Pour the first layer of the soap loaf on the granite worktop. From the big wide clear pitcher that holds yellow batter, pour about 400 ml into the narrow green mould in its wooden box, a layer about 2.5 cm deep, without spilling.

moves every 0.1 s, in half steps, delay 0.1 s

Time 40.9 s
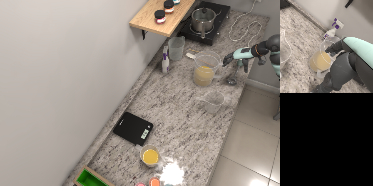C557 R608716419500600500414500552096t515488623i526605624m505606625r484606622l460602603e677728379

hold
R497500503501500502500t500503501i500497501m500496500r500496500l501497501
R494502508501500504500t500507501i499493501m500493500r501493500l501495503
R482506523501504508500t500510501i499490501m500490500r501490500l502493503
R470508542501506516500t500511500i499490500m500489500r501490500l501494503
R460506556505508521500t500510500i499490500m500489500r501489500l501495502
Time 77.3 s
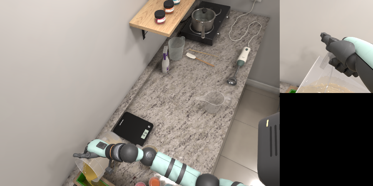C557 R413714302437575482430454555000t565596579i522544561m505544559r488543556l471547554e540703268

hold
hold
Rl500500499
R499496503
hold
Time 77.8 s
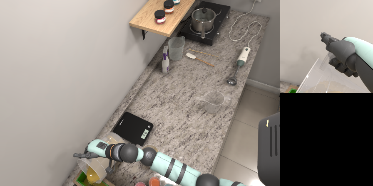C557 R413714302437575482430454555000t565596579i522544561m505543559r488542555l471546554e540703268

hold
hold
hold
hold
hold
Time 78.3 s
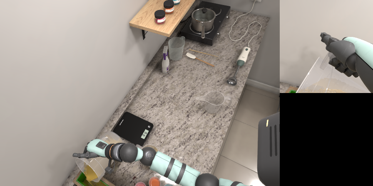C557 R412714303436575482430454555000t565596579i522544561m505543559r488543556l471546554e540702268

R497492499
R497492497504498499500
R499494496505498496500
Ri500501497
R497492499
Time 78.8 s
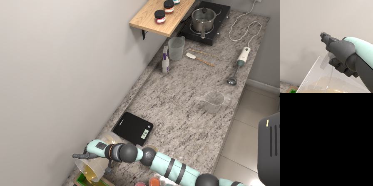C557 R412713302437575482430454554000t565595579i522544561m505543559r488543556l471546554e539702268

hold
R498492501505500496500
R498494501
hold
R498494501
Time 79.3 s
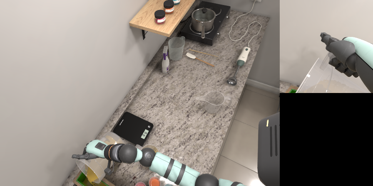C557 R412713302438576483429454553000t565595579i522544561m505543558r488542555l471546554e539702267

hold
hold
hold
hold
hold
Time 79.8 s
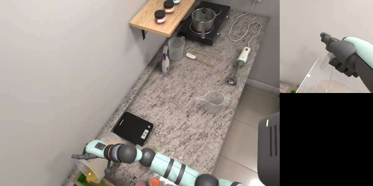C557 R412713301438576483429454553000t565595579i522544561m505543558r488542555l471546554e539702267

hold
hold
Rm500502497
R498494501
R500496500503500497500
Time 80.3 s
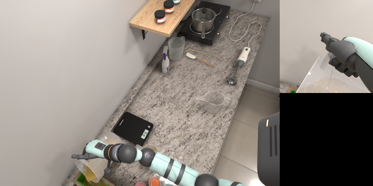C557 R412713302438576483429454553000t565595579i522544561m505543558r488542555l471546554e539702267

hold
hold
hold
hold
R500496500503500497500
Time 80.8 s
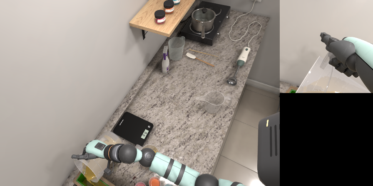C557 R412713301437576483429454553000t565595579i522544561m505543559r488543556l471546554e539702267

hold
R500496500505500496500
R501500497504502494500
R499496496
R497494497505500496500
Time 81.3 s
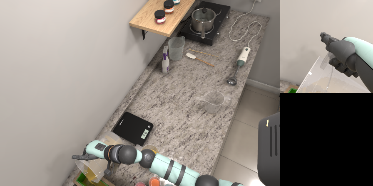C557 R412713301438577485429454553000t566595579i522544561m505543559r488543556l471546554e539702267

hold
hold
hold
hold
R498494501
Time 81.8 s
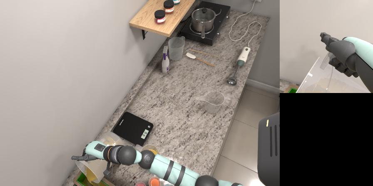C557 R412713301439578486429454553000t566595579i522544561m505543559r488543556l471546554e539702266

R498496501503500497500
R497494499
hold
R500496500503500497500
hold
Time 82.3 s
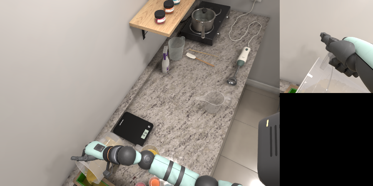C557 R412713300439578486429454553000t566595579i522544561m505543559r488543556l471546554e538702266

R500496500503500497500
hold
hold
hold
hold
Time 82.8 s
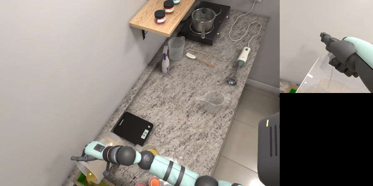C557 R412713300439578486428454552000t566595579i522544561m505543559r488543556l471546554e538702266

hold
R498494501503500497500
R496492499505498496500
R497494499
R497494499505500496500
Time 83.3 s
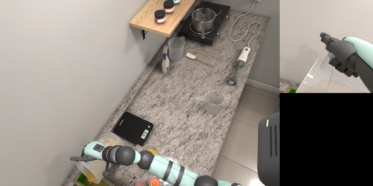C557 R411713300440579487428454551000t566595579i522544561m505543558r488543556l471546554e538702266

R499496496
R499494496505500496500
hold
hold
R501498502
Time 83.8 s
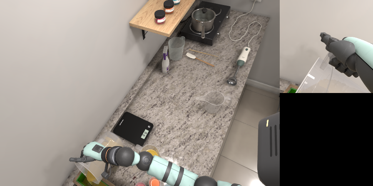C557 R411712299441580488427454551000t566595579i522544561m505543558r488543555l471546554e537701265

R505500507498500501500
R506504513492500503500
R508506518489500506500
R514510521486500507500
R514512523484500510500
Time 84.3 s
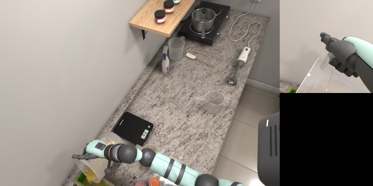C557 R413714302437576482429454554000t566595579i522544560m505543559r488543556l471546554e539702267

R512514523482500510500
R512514521482500510500
R512510521482500510500
R514504521482500508500
R510492522482500510500
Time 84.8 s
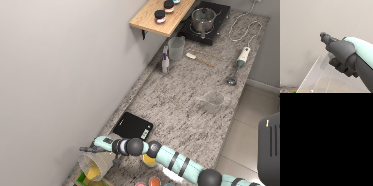C557 R416717307430565471434457562000t566595579i522544560m505543558r488543556l471546554e543703272

R512486521482500510500
R508476518482500510500
R510472516482500508500
R508464516482500508500
R508464516482500508500
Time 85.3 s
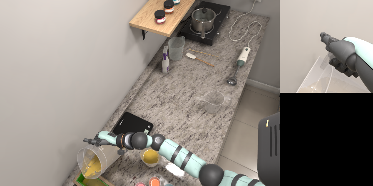C557 R418712312423549459439463570000t566595579i522544561m505543558r488543555l471546554e545703277

R507462514482498510500
R506462511482498510500
R511462509482500508500
R516462503482500508500i500501497
R528468497482502508500
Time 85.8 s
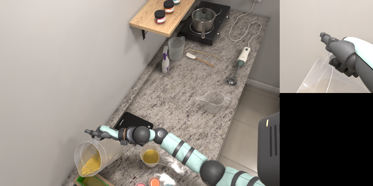C557 R421701314419533451442470576000t566595579i522543561m505543558r488543555l471546554e547702280

R537468491482502510500
R545472482481502511500
R550472479481504511500
R554478473482504510500l500500499
R555480470482504510500
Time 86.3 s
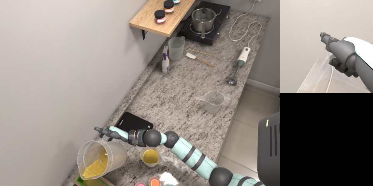C557 R433693310415515449447478582000t566595579i522543560m505543558r488543555l471546554e555711275

R557484468482504510500
R557488468483504512500
R555494468483504512500
R551498470481504513500
R545506472481504513500
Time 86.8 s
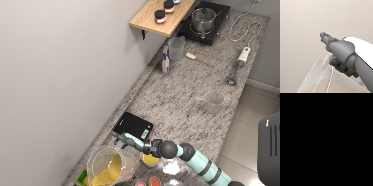C557 R449690302412498452453486587000t566595579i522543561m505543558r488543555l471546553e569722263

R536510475483504512500
R525512481485502512500
R513514489487500511500
R506510494488500508500
R501506496491500505500
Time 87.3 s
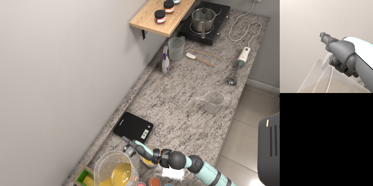C557 R456693297412483455456494589000t566595579i522543561m505543558r488543555l471546553e579727254

R499504498493500505500
hold
hold
hold
hold
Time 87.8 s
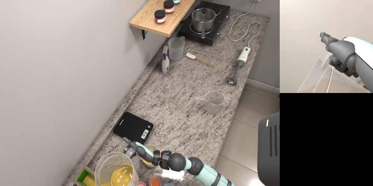C557 R457694296413480456456495590000t566595579i522543561m505543558r488543555l471546553e580728252

R498498501496500501500
R498498501
R499498498
hold
hold
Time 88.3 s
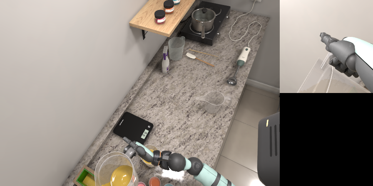C557 R457694296413479456456495590000t566595579i522543561m505543558r488543555l471546553e580728252

hold
hold
hold
hold
hold
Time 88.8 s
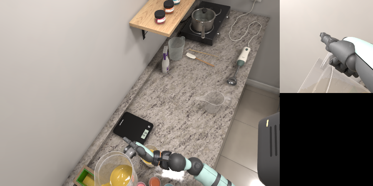C557 R457693296413479456456495590000t566595579i522543561m505543558r488543555l471546553e580728252

hold
hold
hold
hold
hold
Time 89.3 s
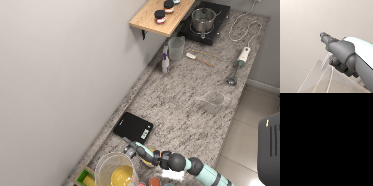C557 R457694296413479456456496590000t566595579i522543561m505543558r488543555l471546553e580728252

hold
hold
hold
hold
hold
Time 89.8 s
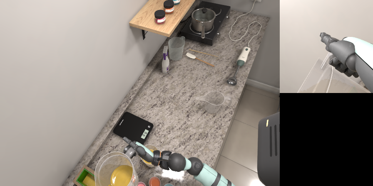C557 R457694296413479456456496590000t566595579i522543561m505543558r488543555l471546553e580728252

hold
hold
hold
hold
hold
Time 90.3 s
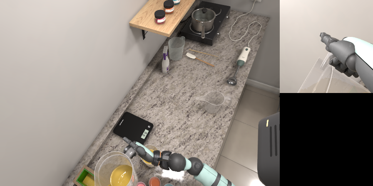C557 R457693296413479456456495590000t566595579i522543561m505543558r488543555l471546553e580728252

hold
hold
hold
hold
hold
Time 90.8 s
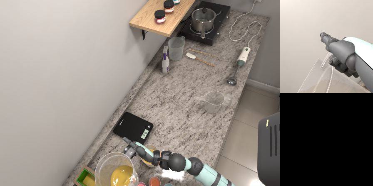C557 R457694296413479456456496590000t566595579i522543561m505543558r488543555l471546553e580728252

hold
hold
hold
hold
hold
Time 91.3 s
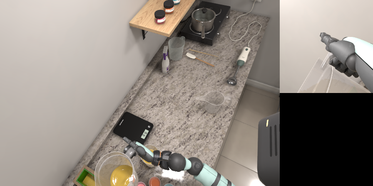C557 R457694296413479456456495590000t566595579i522543561m505543558r488543555l471546553e580728252

hold
hold
hold
hold
B500498500
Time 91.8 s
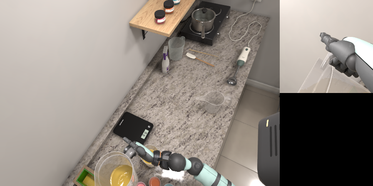C557 R457693296413479456456495590000t566595579i522543561m505543558r488543555l471546553e580728252

B499494500
B498488500
B498481500
B497474500
B496467500
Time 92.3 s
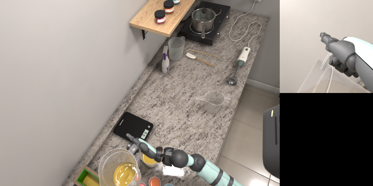C557 R461694301413479456456496590000t566595579i522543561m505543558r488543555l471546553e583728256

B495461499
B495456499
B494451500
B494446500
B493442500
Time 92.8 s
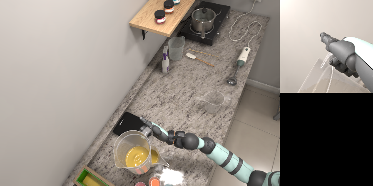C557 R476693320413479456456496590000t566595579i522543561m505543558r488543555l471546553e597728274

B493439500
B492436499
B492433499
B492431500
B491430500
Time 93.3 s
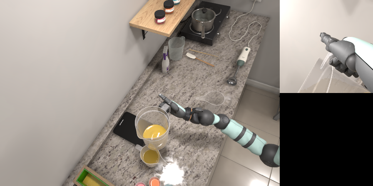C557 R498694349413479456456496590000t566595579i522543561m505543558r488543555l471546553e619728301

B491430499
B492430499
B492431500
B492433500
B492435499
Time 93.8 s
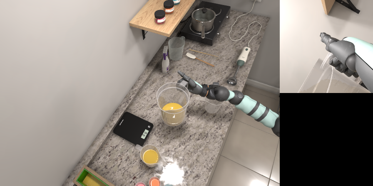C557 R523694380413479456456496590000t566595579i522543561m505543558r488543555l471546553e643728332

B492438499
B493441500
B494446500
B494450500
B494455500
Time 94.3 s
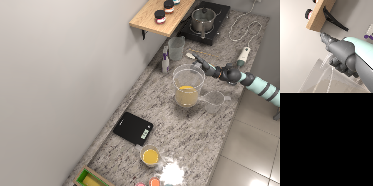C557 R543694406412479456456496590000t566595579i522543561m505543558r488543555l471546553e664728359

B495460500
B496466499
B497473499
B498480500
B498486500
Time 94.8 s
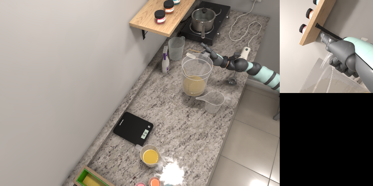C557 R556694421412479457457495590000t566595579i522543561m505543558r488543555l471546553e678728375

B499493500
hold
hold
hold
hold
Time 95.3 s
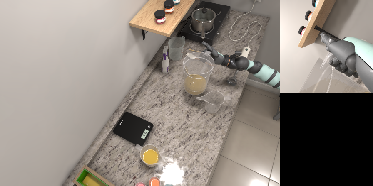C557 R557694423412479457457496590000t566595579i522543560m505543558r488543555l471546553e680728378

hold
hold
hold
hold
hold
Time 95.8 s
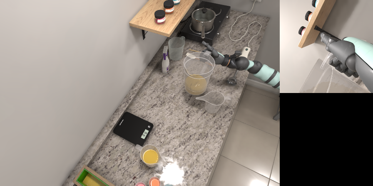C557 R557694423412479457456496590000t566595579i522543561m505543558r488543555l471546553e680728378

hold
hold
hold
hold
hold
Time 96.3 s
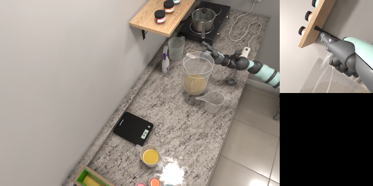C557 R557693423412479457457495590000t566595579i522543561m505543558r488543555l471546553e680728378

R502498506
R508498512
R521498529
R532500542
R540502554498502501500
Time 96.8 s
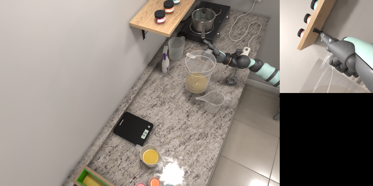C557 R561694427412479457457496590000t566595579i522543560m505543558r488543555l471546553e681728379

R543504557498502501500
R546508558498504501500
R545514556498504501500
R543520555499506503500
R540526554499506503500
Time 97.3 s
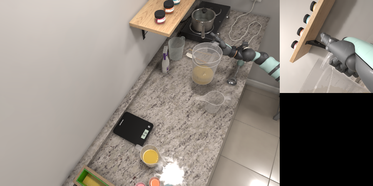C557 R573697443411479460460495591000t566595579i522543560m505543558r488543555l471546553e684727384

R537534551501506502500
R535544545498506501500
R530552538498506501500
R523558530498504501500
R517564524
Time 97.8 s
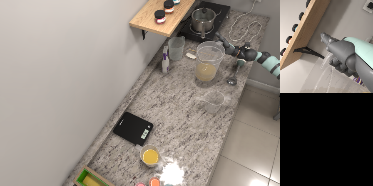C557 R583709456409478465465494594000t566595579i522543560m505543558r488543555l471546553e687727386

R512566517
R506564511
R502560506
R501554502
R501546502
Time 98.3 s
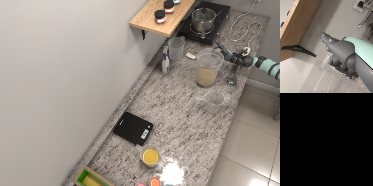C557 R586727459409478465465494594000t566595579i522543560m505543558r488543555l471546553e686726391

R498536501
R498528501
R498520501
R500512500
R500506500498500501500
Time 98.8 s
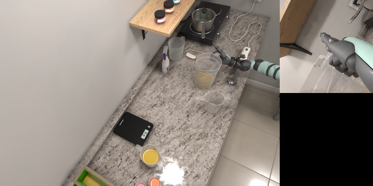C557 R586736459409478465466494594000t566595579i522543560m505543558r488543555l471546553e685724395

hold
hold
hold
hold
hold
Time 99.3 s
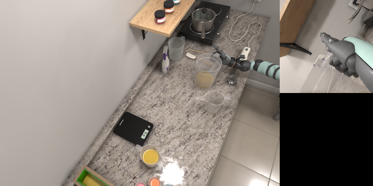C557 R586737459409478465466494594000t566595579i522543560m505543558r488543555l471546553e684724395

hold
R498500501500500500500i500500502m500500503r500500502l500499502
Ri500506523m500504526r500503525l500501519
Ri501523539m500528548r499525546l498514533
Ri502536538m500535544r498533544l496520531
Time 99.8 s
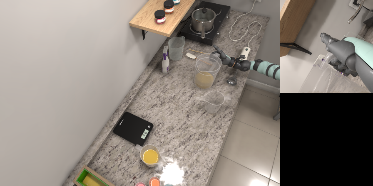C557 R586737459409478465466493594000t565595579i522542566m505542565r488541561l472544558e684724396

Ri503538523m500536526l496522519
Ri502525508r499514507
Ri501508502m500510503r499508502l499507503
Ri500499500m500504501
R503502501i500496499l500501500
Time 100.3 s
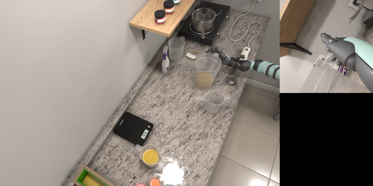C557 R586736459409478465466494594000t564596580i524584606m505583611r486576606l467568591e684724396

R504502505r500501500
R512502515
R522500526
R531500534
R534498537
